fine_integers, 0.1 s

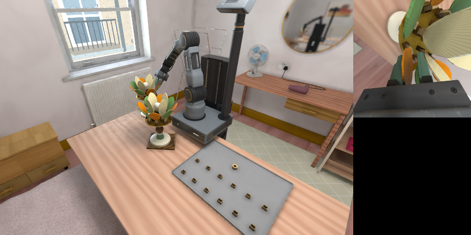R 66 -386 1054, 51 -16 -85, 81 -26 53, 22. Base. Camera 859 657 1573, -58 -61 -54, -72 70 -1
6606,-38637,105450,21437,15663,4584,2209,0,0,0

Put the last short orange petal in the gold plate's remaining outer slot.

5288,-38240,107609,21431,15656,4588,2209,-5,1,-5
